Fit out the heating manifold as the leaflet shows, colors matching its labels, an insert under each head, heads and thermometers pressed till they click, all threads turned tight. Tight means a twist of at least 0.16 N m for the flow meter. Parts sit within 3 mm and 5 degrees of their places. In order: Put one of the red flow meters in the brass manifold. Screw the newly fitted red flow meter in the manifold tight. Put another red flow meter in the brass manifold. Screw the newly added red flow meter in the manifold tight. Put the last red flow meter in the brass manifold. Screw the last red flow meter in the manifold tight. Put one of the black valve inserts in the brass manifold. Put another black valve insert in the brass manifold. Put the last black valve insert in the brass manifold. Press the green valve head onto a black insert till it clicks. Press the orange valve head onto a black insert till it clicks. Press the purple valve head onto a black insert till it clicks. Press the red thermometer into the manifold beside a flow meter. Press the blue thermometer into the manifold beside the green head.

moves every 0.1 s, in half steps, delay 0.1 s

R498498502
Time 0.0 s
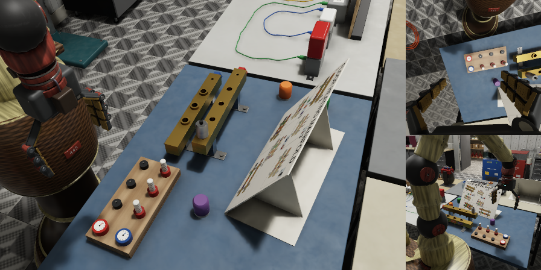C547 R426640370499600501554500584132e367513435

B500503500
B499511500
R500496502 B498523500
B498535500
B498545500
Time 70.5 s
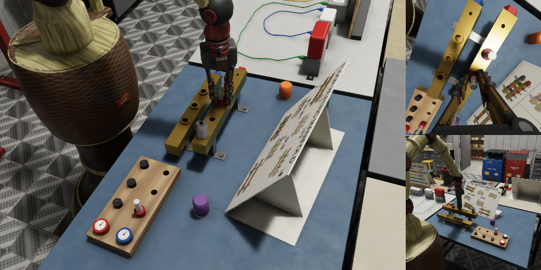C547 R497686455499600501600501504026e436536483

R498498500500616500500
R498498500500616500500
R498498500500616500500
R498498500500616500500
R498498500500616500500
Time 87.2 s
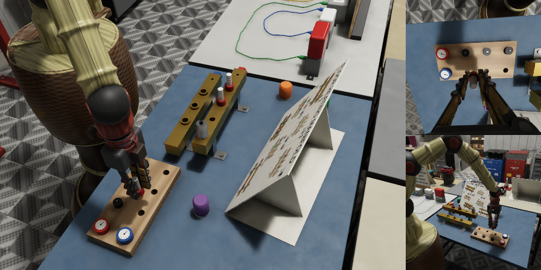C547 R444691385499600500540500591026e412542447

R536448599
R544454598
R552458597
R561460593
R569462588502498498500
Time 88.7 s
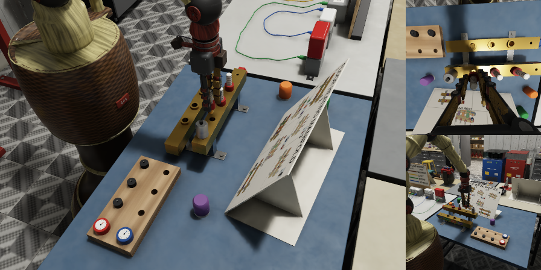C547 R490675439498600500539501592026e428532478

hold
hold
hold
hold
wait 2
R496498498
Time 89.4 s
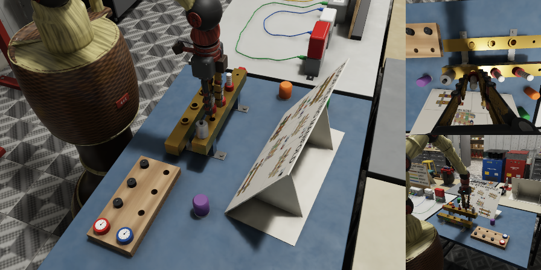C547 R491679439499600500539500592026e430533478

R494498496
hold
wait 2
R498498500
R498502498
R498506498
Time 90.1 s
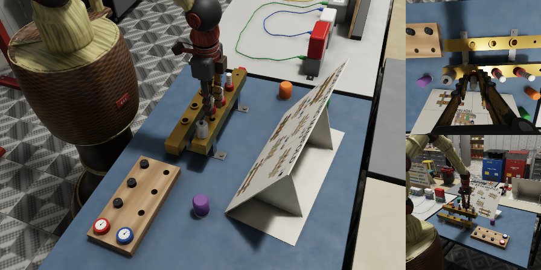C547 R490679439499600500539500592026e430533477

R498510498
R498510500
R498510500
R498508500
R496508500
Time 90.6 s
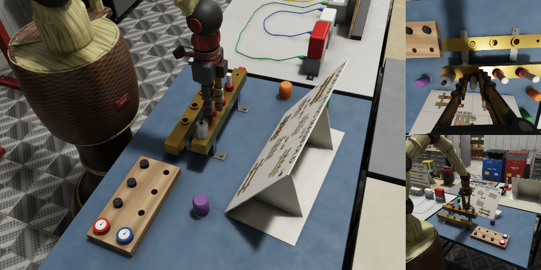C547 R491682439499600500539500592026e431535476

R496510498
R496508498
R496508498
R496504500500498500500
hold
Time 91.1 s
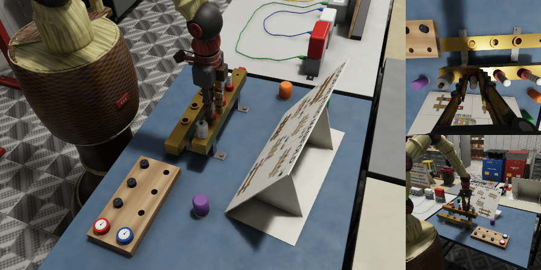C547 R491685439499600501539500592026e432536475

hold
R496498498500542500500
R496498498500586500500
R494498498500608500500
R494498498500608500500
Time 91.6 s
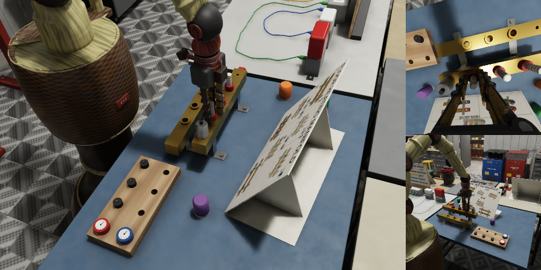C547 R491685439499600501563500578026e433536475

R494498500500608500500
R494498500500608500500
R496498500500610500500
R496498500500610500500
R496498500500608500500
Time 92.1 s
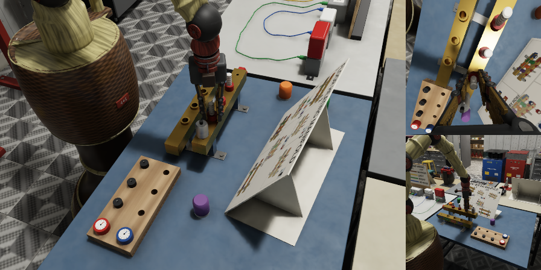C547 R490685439500600501600500494026e432536475

R496498500500608500500
R496498500502608500500
R496498500502608500500
R498498500502608500500
R498498500500608502500
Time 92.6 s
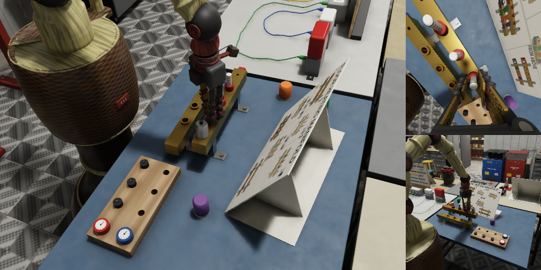C547 R490686439500600501552501415026e432536475

R498498500502608500500
R498498500502600500500
R498498500502566500500
hold
hold
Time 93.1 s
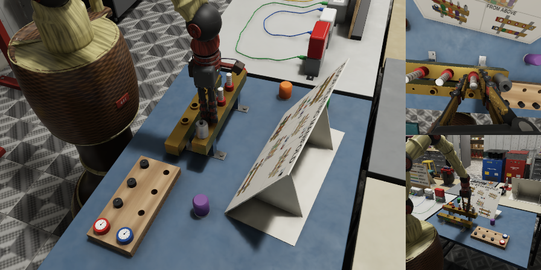C547 R490686439500600500471500404026e432536476

hold
R498498500502500500513
hold
hold
hold
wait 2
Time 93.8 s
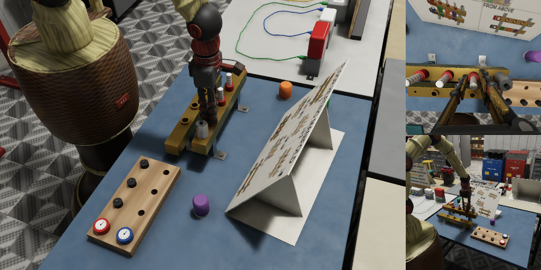C547 R490686439499600501469500405033e433536476

hold
hold
R496496500500476500500
R498496500500432500500
R498496500500398500500
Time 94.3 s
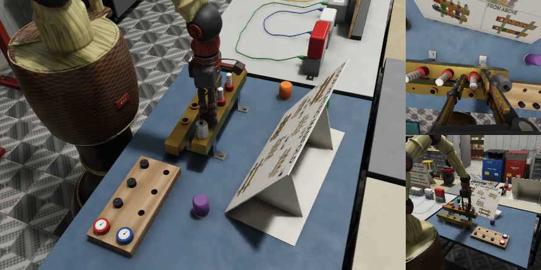C547 R490686439499600501480501402039e433536475

R498498500500384498500
R496498500500384498500
R496496498500384498500
R496496498500384500500
R498496500500384500500
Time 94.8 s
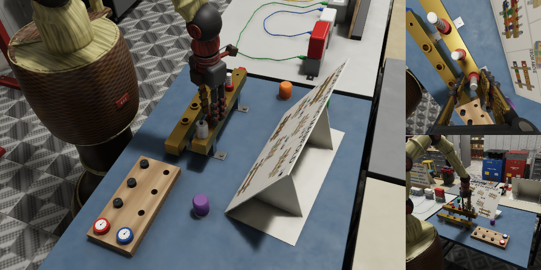C547 R490686439500600501572501431039e433536475

R498498500500384500500
R498498500500384498500
R496498500500384498500
R496496500500384500500
R496496500500384500500
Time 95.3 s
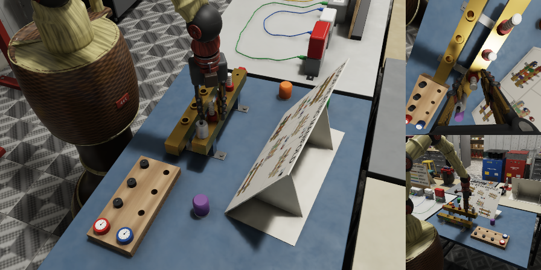C547 R490686439500600501596500527039e433536475

R498496500500384498500
R498498498500384498500
R498496498498384500500
R498498500498384500500
R498496500500384500500
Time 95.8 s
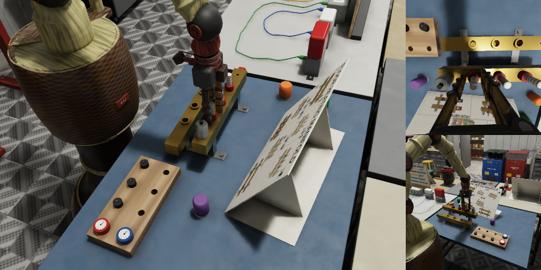C547 R490686439499600500527500596039e433536475

R496498500500384500500
R496496498500384498500
R496498500500384498500
R498496500500384500500
R498496500500384500500
